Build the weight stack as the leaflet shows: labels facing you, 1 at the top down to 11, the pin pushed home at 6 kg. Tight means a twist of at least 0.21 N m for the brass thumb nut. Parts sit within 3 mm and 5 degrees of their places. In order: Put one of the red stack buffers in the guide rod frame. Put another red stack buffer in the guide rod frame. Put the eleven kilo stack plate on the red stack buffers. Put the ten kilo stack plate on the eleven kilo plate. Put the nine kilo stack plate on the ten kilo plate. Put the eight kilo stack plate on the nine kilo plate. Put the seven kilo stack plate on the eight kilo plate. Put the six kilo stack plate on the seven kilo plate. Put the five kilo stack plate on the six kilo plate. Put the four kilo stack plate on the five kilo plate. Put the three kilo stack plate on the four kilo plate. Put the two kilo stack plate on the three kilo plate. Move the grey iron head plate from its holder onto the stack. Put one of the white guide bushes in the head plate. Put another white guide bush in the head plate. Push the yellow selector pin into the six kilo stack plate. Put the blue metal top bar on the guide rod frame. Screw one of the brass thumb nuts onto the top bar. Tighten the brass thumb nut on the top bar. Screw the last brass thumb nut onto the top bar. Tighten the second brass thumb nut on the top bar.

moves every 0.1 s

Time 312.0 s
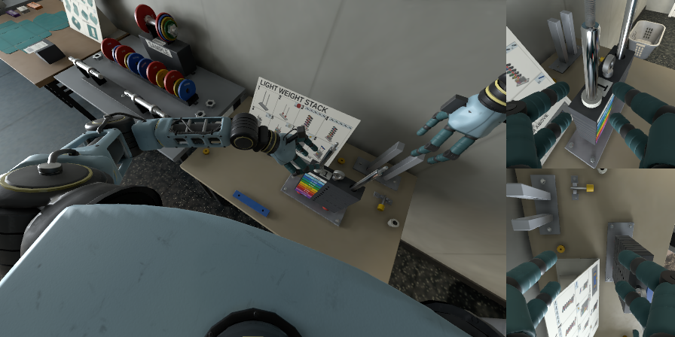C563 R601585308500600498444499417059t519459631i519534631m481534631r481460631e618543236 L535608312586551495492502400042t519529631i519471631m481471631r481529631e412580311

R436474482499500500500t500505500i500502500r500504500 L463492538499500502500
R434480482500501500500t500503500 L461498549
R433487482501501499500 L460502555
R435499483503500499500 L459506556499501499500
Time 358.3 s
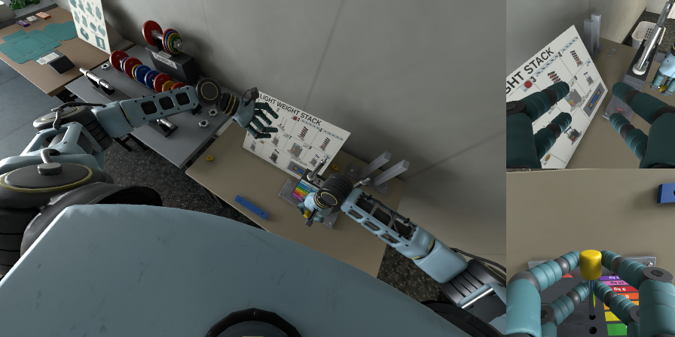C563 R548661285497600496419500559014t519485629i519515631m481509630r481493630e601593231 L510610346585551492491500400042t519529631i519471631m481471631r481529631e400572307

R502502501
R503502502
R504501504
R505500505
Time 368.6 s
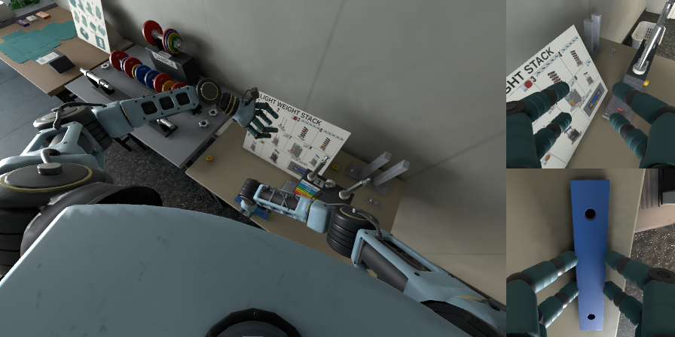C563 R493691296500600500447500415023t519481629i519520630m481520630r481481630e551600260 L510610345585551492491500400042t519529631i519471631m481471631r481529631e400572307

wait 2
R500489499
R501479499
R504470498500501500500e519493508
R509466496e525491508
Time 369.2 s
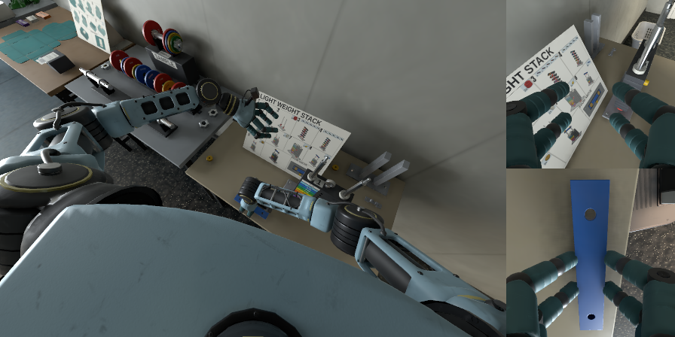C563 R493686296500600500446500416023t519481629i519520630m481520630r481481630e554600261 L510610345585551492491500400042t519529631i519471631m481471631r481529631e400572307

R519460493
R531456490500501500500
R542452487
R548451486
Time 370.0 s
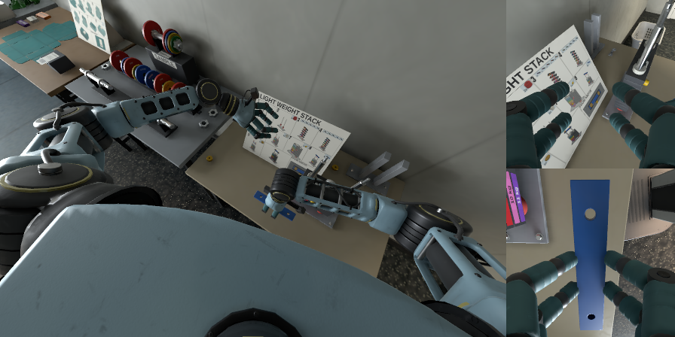C563 R517655289499600501445500416023t519481629i519520630m481520630r481481630e587589258 L510610345585551492491500400042t519529631i519471631m481471631r481529631e400572307

R549447492
R548446493
R547445495
R546444496
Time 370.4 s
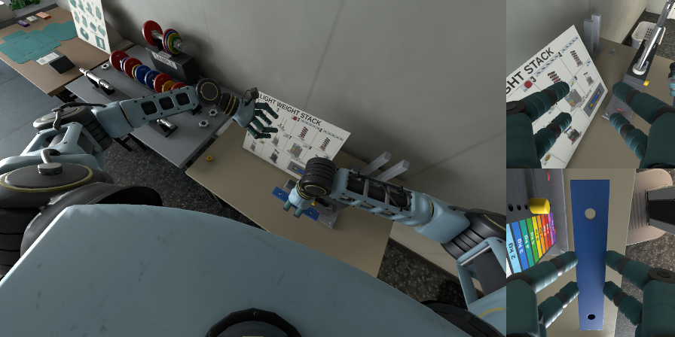C563 R533638287500600500445500417023t519481629i519520630m481520630r481481630e601580252 L510610345585551492491500400042t519529631i519471631m481471631r481529631e400572307

R544442499500501500500
R542441501
R540440503
R538439506
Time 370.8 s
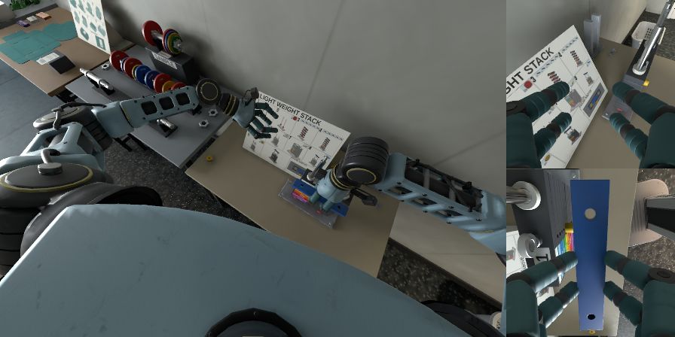C563 R547619288499600501444500417023t519481629i519520630m481520630r481481630e610569245 L510610345585551492491500400042t519529631i519471631m481471631r481529631e399572307

R535438509
R531439512
R524449513499501499500
R517462513
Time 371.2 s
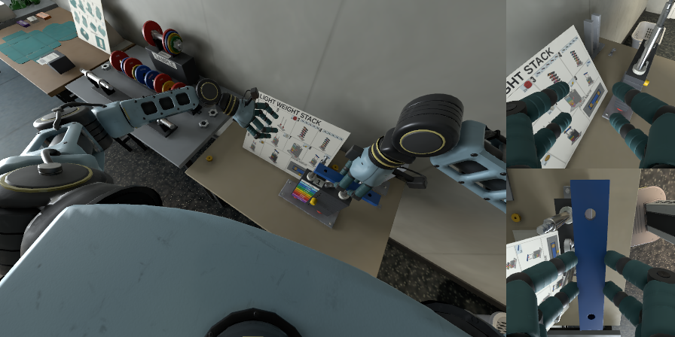C563 R557600291500600501444500417023t519481629i519520630m481520630r481481630e614560242 L510610345585551492491500400042t519529631i519471631m481471631r481529631e399572307

R509483509500501500500
R504500505
R501507501
hold
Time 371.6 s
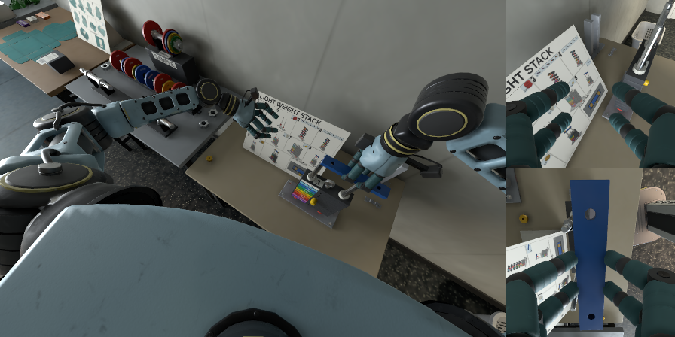C563 R560597294500600500443500418023t519481629i519520630m481520630r481481630e614559242 L510610345585551492491500400042t519529631i519471631m481471631r481529631e400572307

hold
hold
hold
R500500507
R500501515499500500500
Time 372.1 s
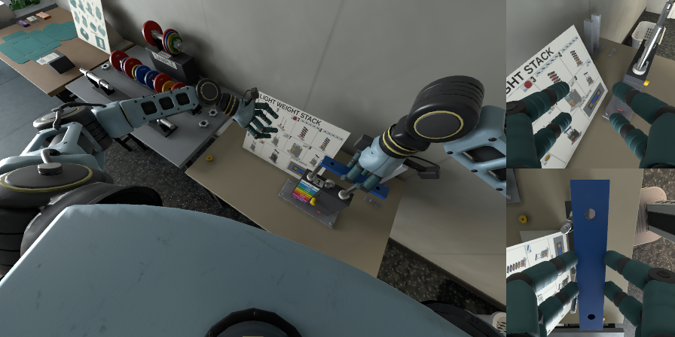C563 R560597294500600500443500418023t519481629i519520630m481520630r481481630e614559243 L510610345585551492491500400042t519529631i519471631m481471631r481529631e400572307

R500502522
R500502523499500500500
R500502516
R500503508
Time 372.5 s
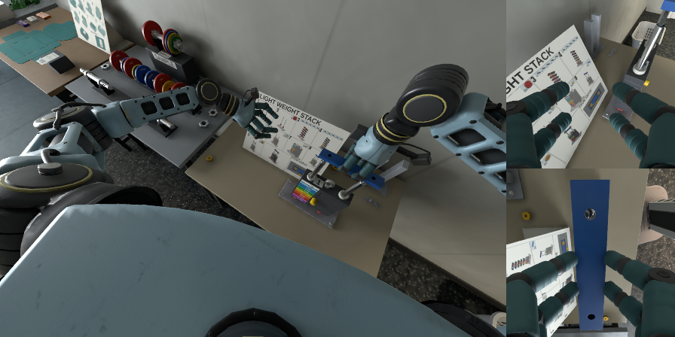C563 R560598301499600499443499418023t519481629i519520630m481520630r481481630e612560248 L510610345585551492491500400042t519529631i519471631m481471631r481529631e400572307

R500504501500500500500
R500505499
R500506499
R500507499e501499499
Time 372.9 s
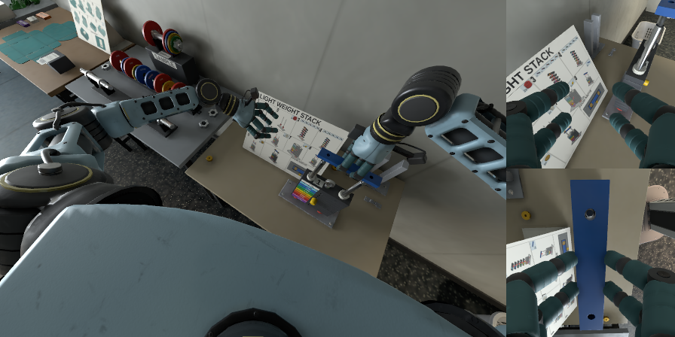C563 R560600302499600499443498418023t519481629i519520630m481520630r481481630e611560248 L510610345585551492491500400042t519529631i519471631m481471631r481529631e399572307

hold
hold
R500500498
hold
hold
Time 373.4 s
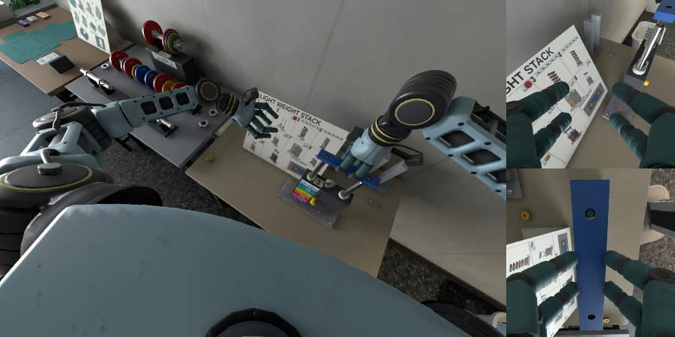C563 R560601302499600499443499418023t519481629i519520630m481520630r481481630e612560248 L510610345585551492491500400042t519529631i519471631m481471631r481529631e399572307

hold
R500506499
R500512499
R500514499
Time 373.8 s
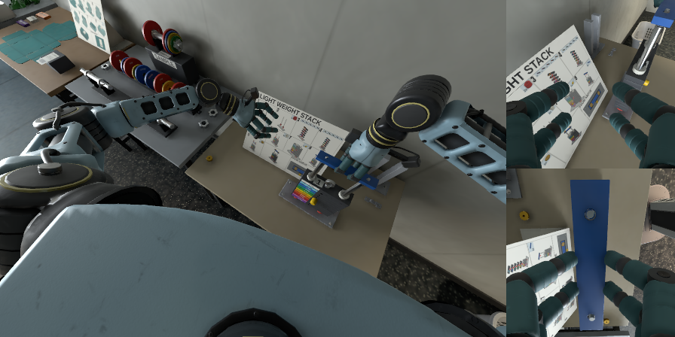C563 R560604302499600498443498418023t519481629i519520630m481520630r481481630e612560247 L510610345585551492491500400042t519529631i519471631m481471631r481529631e399572307

R500512499
hold
hold
Rt500527487i500457471m500457471r500541473
hold
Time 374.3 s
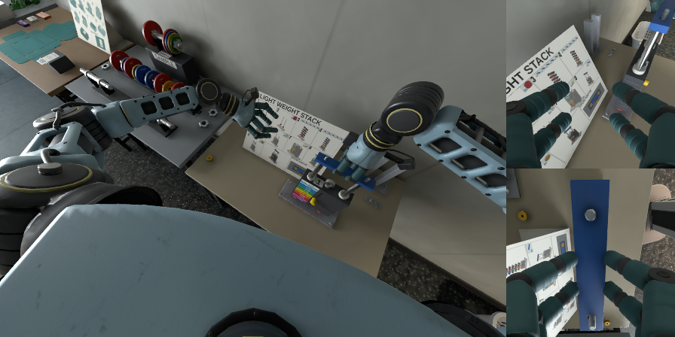C563 R560606302499600499443499418024t518481629i519520630m481520630r481481630e612562247 L510610345585551492491500400042t519529631i519471631m481471631r481529631e400572307

hold
R500502499t500514495i500475489m500476489r500524490
Rt500501500i500501500m500501500r500500499
Rt500498500i500502500m500502500r500498500
Rt500496500i500504500m500504500r500496500
Rt500492500i500507500m500507500r500492500
Rt500491501i500508500m500508500r500491501
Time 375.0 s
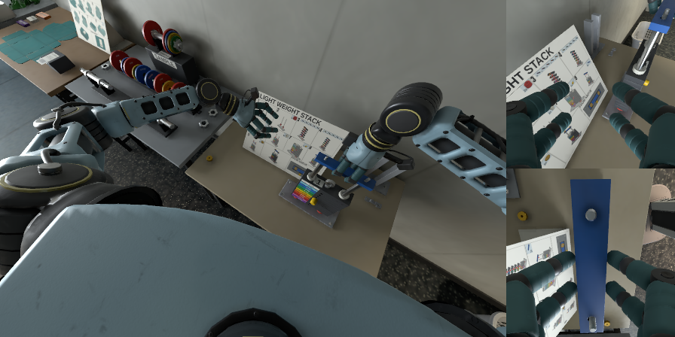C563 R560607302499600499443498418032t518476630i519524631m481524630r481476630e612562247 L510610345585551492491500400042t519529631i519471631m481471631r481529631e400572307

Rt500494501i500506500m500506501r500494501
R499499498
hold
hold
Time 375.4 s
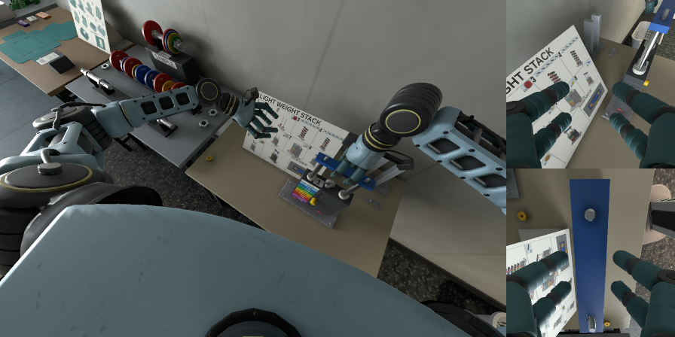C563 R560607302499600499443499418044t518470631i519530631m481530631r481470631e612562247 L510610345585551492491500400042t519529631i519471631m481471631r481529631e400572307

hold
R500490499 L499504501500497502500t500495500i500505500m500505500r500495500
R501481499 L497509503500494505500
R501472499500501500500 L492520508500490509500t500495500i500505500m500505500r500495500
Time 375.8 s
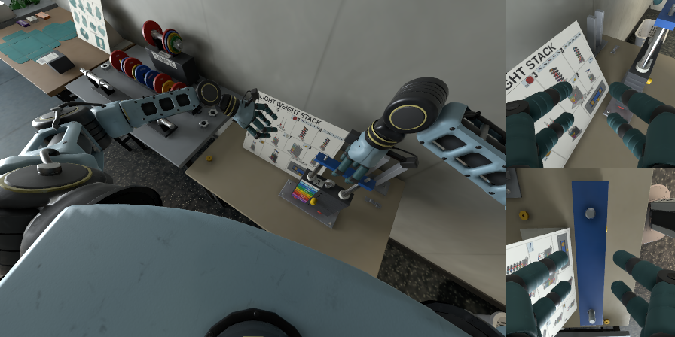C563 R560603302499600499443499418044t518470631i519530631m481531631r481470631e612561247 L509612346584554496495500400034t519525631i519475631m481475631r481525631e399572307

R503470498500502500500 L487531512500487513500t500499500i500502500m500502500r500498500
R511472497500506501500 L480542516500485515500t500492498i500513497m500513497r500487497
R523478496501511501500 L475547518500484517500t500499500i500502500m500501500r500499500
R539486496501516501500 L471549517499483517500t500491498i500513496m500513496r500487496
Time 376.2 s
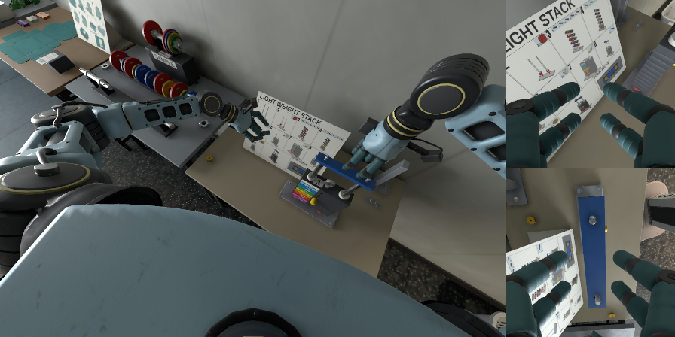C563 R564594302498600500437499423044t518470631i519530631m481531631r481470631e613558246 L503626352574567508511500401023t519520630i519481630m481481630r481519630e399571307

R553492496501519501500 L468549516498483517500t500502501i500496501m500496501r500504501
R562497499501521501500 L465549514497483517500
R565499502501521500500 L462549513496483517500r500506502
R566501507501522500500 L459547512495483516500
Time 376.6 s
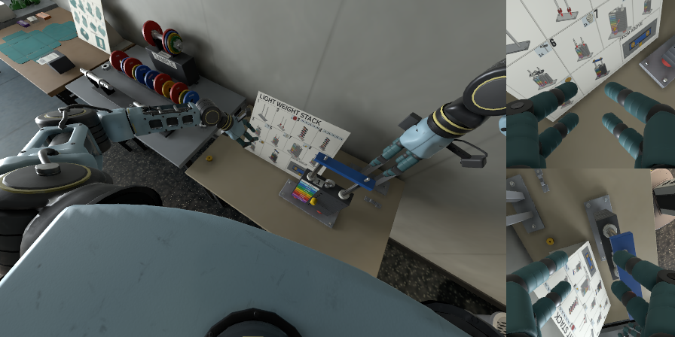C563 R584593302497600501420498439044t518470631i519530631m481530631r481470631e617556235 L490643358557580518530500405027t519522631i519479631m481479631r481521631e399572307

R565503510500521499500 L456546511495483516500
R564504514500521498500 L453545509494483516500
R563504517499521498500 L451543507493483515500e503504500
R560504520499522498500 L449541505492482515500
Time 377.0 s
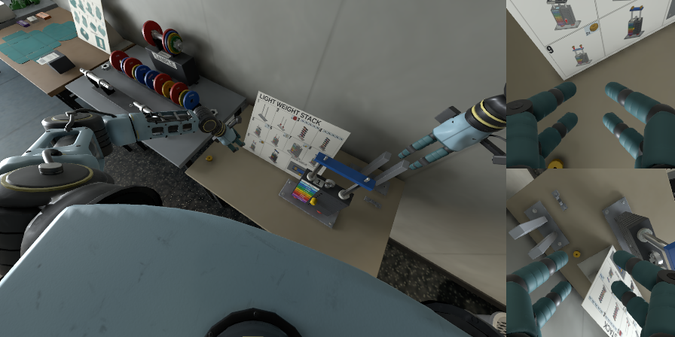C563 R605595307498600501408498461044t518470631i519530631m481530631r481470631e618555232 L475658361539590521548500412028t519522631i519478631m481478631r481522631e400574306

R555504522499521497500 L448538503492482514500
R541505518499518497500 L447536502491483514500
R526505513499514497500 L447534500490483514500
R512504506500509498500 L447531498489483513500
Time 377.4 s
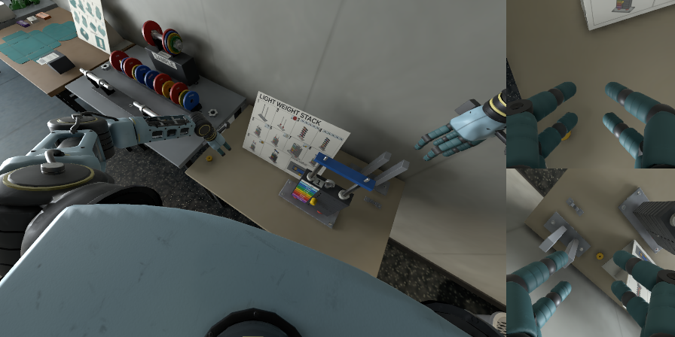C563 R619596313499600499402499480044t518470631i519530631m481530631r481470631e617555237 L457670362520597516565499424028t519522631i519478631m481478631r481522631e400576306

R505502502 L448528497489483513500
L451523496489483512500
L456519495489484511500
L468512496490486509500
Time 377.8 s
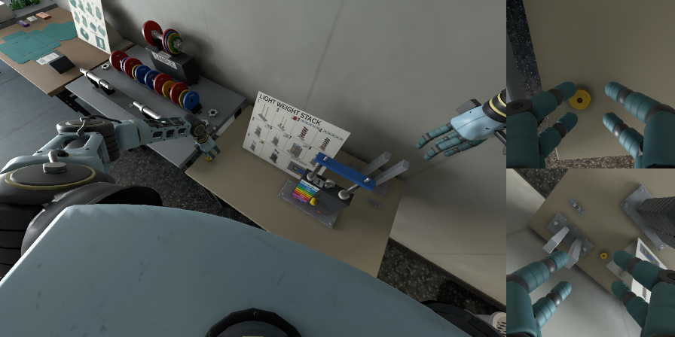C563 R620597313500600500402500482044t518470631i519530631m481530631r481470631e617555238 L441678360505600506578500437028t519522631i519478631m481478631r481522631e402578306

L480507497492490507500
L490502498495494504500
R499499499
L499499499
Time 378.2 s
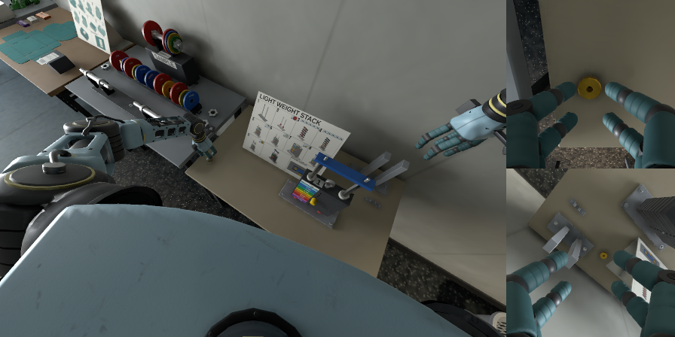C563 R620597313500600500402500482044t518470631i519530631m481530631r481470631e616555238 L437680360500600500582500443028t519522631i519478631m481478631r481522631e404579306

hold
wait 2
L500507500
L500515500500499501500
L500521500
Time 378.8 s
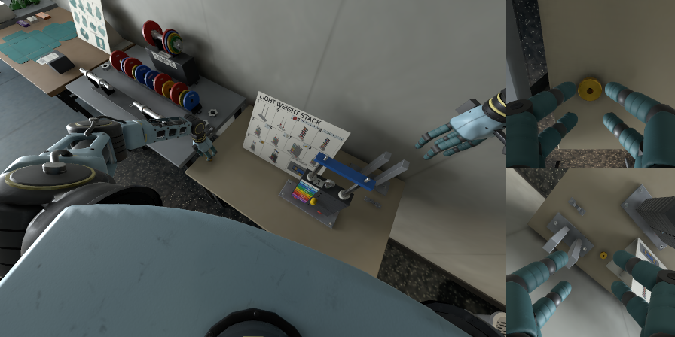C563 R620597313500600500402500482044t518470631i519530631m481530631r481470631e617555238 L437682360500600500582500443028t519522631i519478631m481478631r481522631e406580307

L500521500
L500520500
L500517499
L500512499
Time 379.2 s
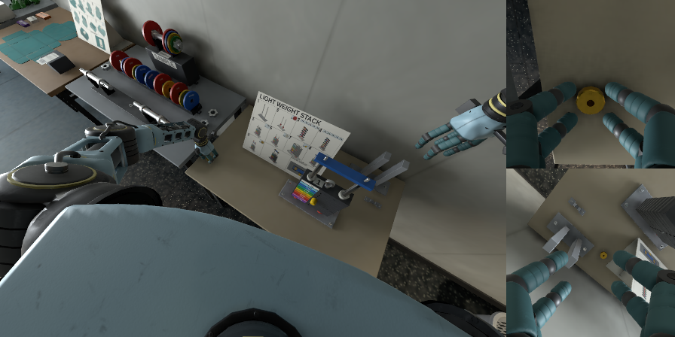C563 R620597313500600500402500482044t518470631i519530631m481530631r481470631e616555238 L437689360499600500583500444028t519522631i519478631m481478631r481522631e411585307

hold
hold
hold
hold
Lt500495500i500505500m500505500r500495500
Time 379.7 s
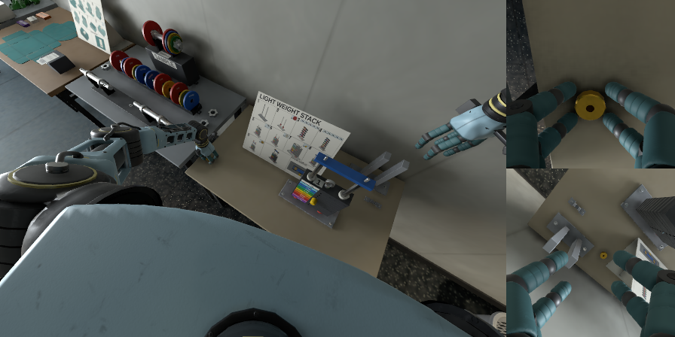C563 R620597313500600500402500482044t518470631i519530631m481530631r481470631e616555238 L437690360499600500583501444028t519522631i519478631m481478631r481522631e412586307

hold
Lt500495500i500505500r500495500
Lt500495500i500505500m500505500r500495500
Lt500495500i500505500m500504500r500495500
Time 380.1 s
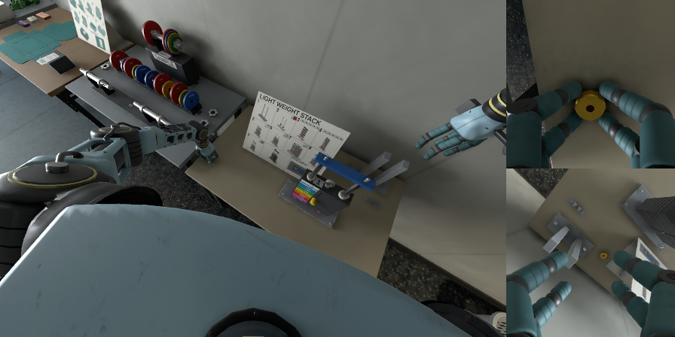C563 R620597313500600500402500482044t518470631i519530631m481530631r481470631e616555238 L437690360499600500583501444015t519515631i519484631m481484631r481516631e412586307

Lt500498500i500502500m500502500r500498500
Lt500494497i500511496m500511496r500489496
Lt500489495i500518492m500518492r500482492
Lt500494497i500511495m500511495r500489495
